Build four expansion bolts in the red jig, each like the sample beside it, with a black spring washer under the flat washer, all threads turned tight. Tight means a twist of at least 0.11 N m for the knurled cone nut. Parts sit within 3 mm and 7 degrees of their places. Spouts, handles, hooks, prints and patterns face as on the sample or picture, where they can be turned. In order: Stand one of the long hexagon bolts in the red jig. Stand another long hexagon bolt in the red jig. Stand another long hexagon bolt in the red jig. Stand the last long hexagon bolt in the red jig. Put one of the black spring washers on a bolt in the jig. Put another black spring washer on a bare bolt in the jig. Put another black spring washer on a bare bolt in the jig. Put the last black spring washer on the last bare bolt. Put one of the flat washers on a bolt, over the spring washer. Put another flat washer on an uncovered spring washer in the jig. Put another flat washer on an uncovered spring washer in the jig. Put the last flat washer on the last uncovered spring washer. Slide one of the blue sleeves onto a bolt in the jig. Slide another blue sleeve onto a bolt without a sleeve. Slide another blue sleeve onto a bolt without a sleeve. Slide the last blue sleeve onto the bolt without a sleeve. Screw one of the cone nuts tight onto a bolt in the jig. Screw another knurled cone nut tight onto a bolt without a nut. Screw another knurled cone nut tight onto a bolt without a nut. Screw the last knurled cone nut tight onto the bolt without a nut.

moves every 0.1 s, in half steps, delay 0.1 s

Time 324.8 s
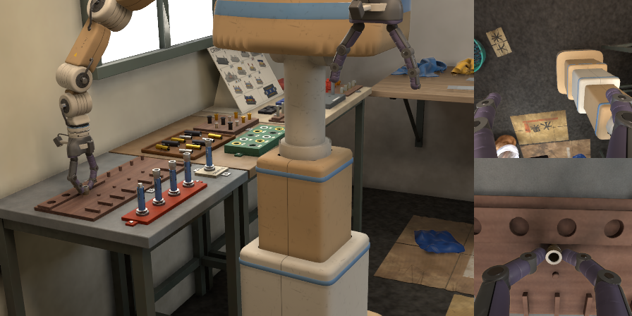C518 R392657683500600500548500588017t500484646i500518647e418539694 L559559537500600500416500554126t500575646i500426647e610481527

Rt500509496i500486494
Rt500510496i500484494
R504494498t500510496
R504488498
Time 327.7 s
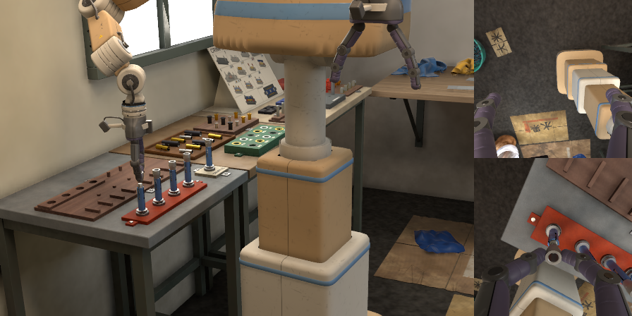C518 R436635643500600500500500600015t500485645i500516646e415537686 L560559537500600500416500554126t500575646i500426647e610481527

R503504501
R503504501
R501504502
R502504504
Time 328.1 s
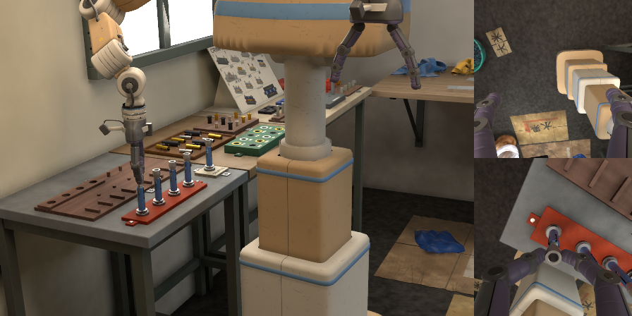C518 R436637643500600500500500600015t500485645i500516646e415538685 L559559537500600500416500554126t500575646i500426647e610481527

hold
hold
R503498501500546500500
R503500501500590500500
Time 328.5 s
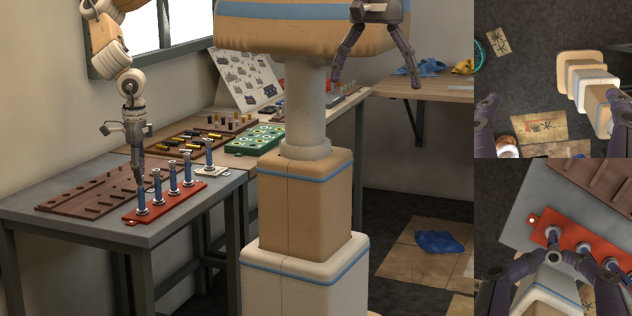C518 R436637643500600500505500600014t500485645i500516646e415538686 L560559537500600500416500554126t500575646i500426647e610481527

R500500500500606500500
R501498502500610500500
R501498502500608500500
R501500502500606500500
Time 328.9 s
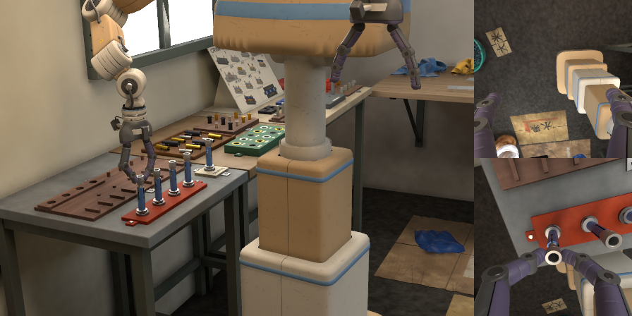C518 R436637643500600500575500566014t500485645i500516646e416540687 L560559537500600500416500554126t500575646i500426647e610481527

R503500501500610500500
R503498501500608500500
R501498502502610499500
R501498502500610500500
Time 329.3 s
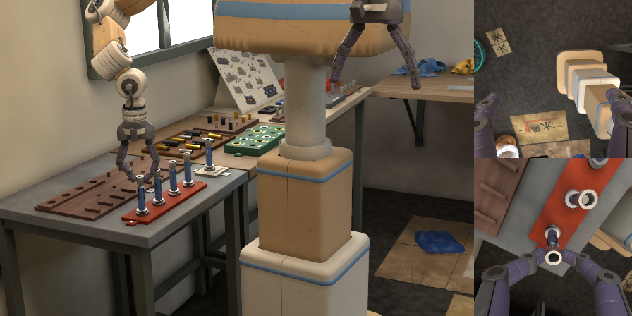C518 R436637643500600500600500490014t500485645i500516646e418542688 L560559537500600500416500554126t500575646i500426647e610481527

R503500501500610500500
R503500501500610500500
R501498502500610500500e504504498
R501498502500610500500
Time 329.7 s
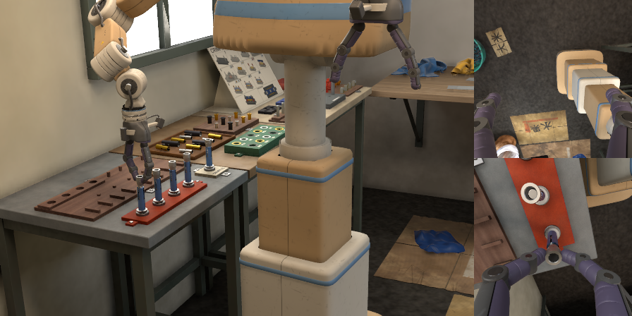C518 R437638643500600500560500420014t500485645i500516646e419543690 L560559537500600500416500554126t500575646i500426647e610481527

R501498502500608500500
R503498501500610500500
R503500501500610500500
R501498502500608500500
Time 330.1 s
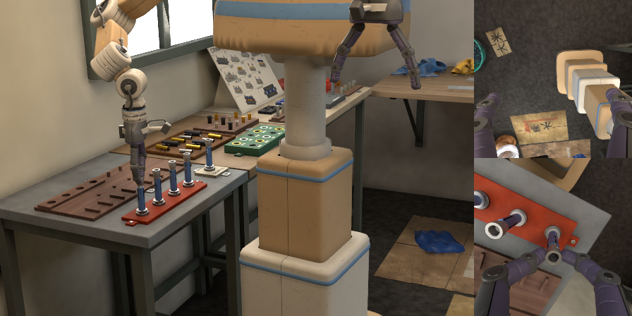C518 R436638643500600500482500402014t500485645i500516646e421545690 L559559537500600500416500554126t500575646i500426647e610481527

R501498502500606500500
R502500499500610500500
R503498501500610500500
R501498502500604500500
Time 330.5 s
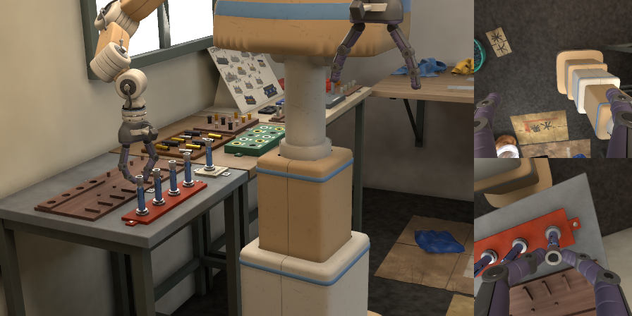C518 R436638643500600500416500445014t500485645i500516646e423547692 L560559537500600500416500554126t500575646i500426647e610481527

R501498502500564500500
hold
hold
R503498501500500500500
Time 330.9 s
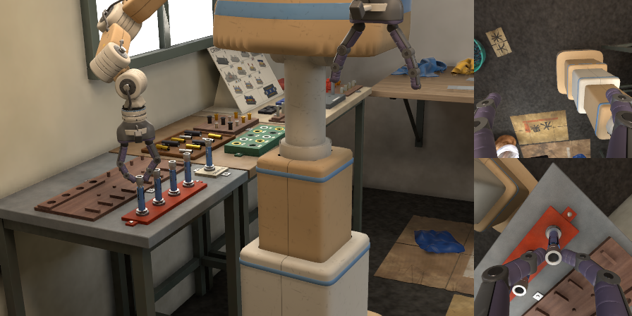C518 R437638643501600500402501481014t500485645i500516646e424548693 L560559537500600500416500554126t500575646i500426647e610481527

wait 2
Rt500508497i500489496
Rt500503499i500496499
Rt500499500i500501500
Rt500497500i500503500
Rt500497500i500503500
hold
R501498502500492500500t500498500i500501500
R501498502500454500500t500498500
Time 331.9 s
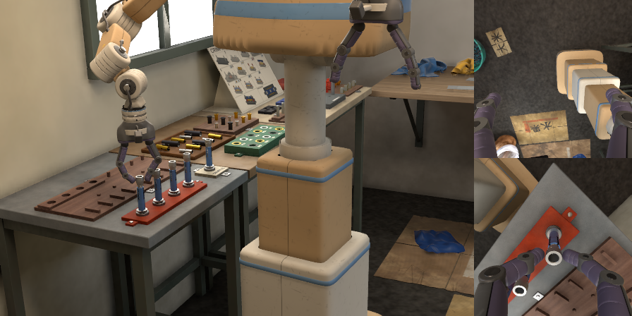C518 R437638643501600500402501480022t500481646i500520646e424548692 L559559537500600500416500554126t500575646i500426647e610481527

R501498502498414501500i500501500
R503498501498396501500t500498500
R503498501500392500500
R501496502500390500500
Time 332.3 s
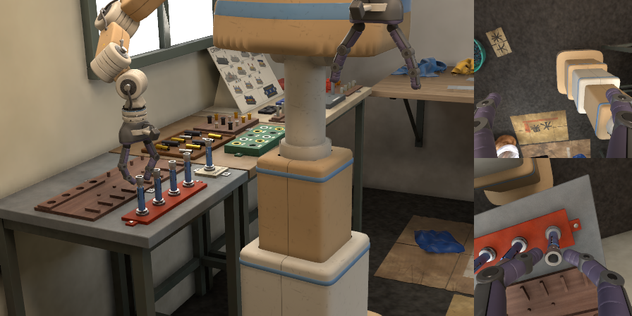C518 R437638643500600500433500426025t500479646i500520646e423547692 L560559537500600500416500554126t500575646i500426647e610481527

R501496502500390500500
R501498502500392500500
R503498501500392500500
R503498501500392500500
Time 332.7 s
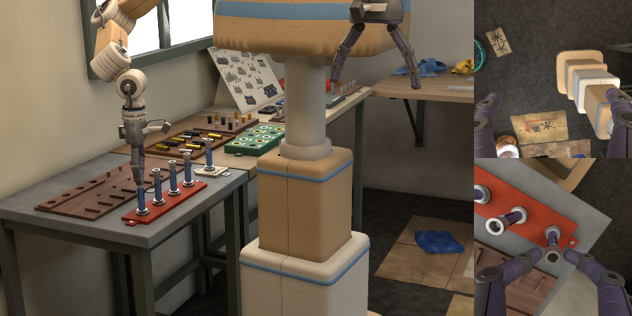C518 R436638643500600500509500400026t500478646i500521646e421545690 L559559537500600500416500554126t500575646i500426647e610481527

R501496502500390500500
R501496502500390500500e488486490
R503498501498392501500
R501498502500390500500
